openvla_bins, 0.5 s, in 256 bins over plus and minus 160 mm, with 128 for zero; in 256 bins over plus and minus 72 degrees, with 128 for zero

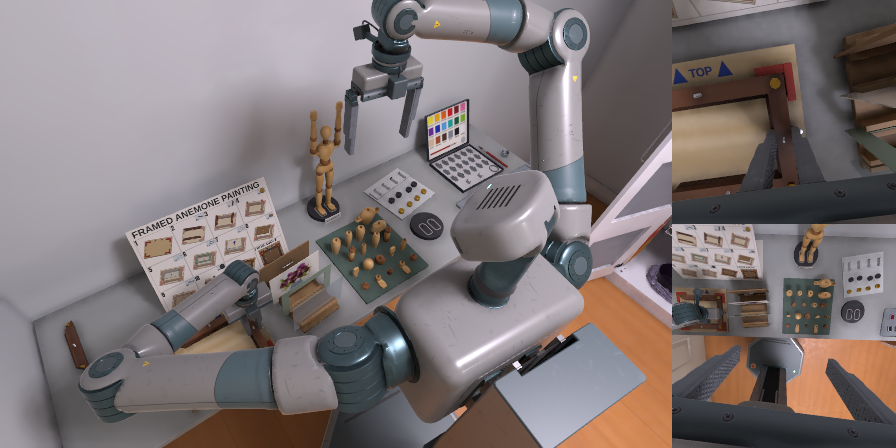R 89 -183 860, -4 65 76, 88 -33 34, 128. L -241 302 1171, -4 66 75, 82 -40 40, 23. Base. Camera 1132, 5 -65 -76

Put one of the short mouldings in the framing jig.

128 128 128 128 128 128 255 129 129 128 128 128 128 0 128 128 128
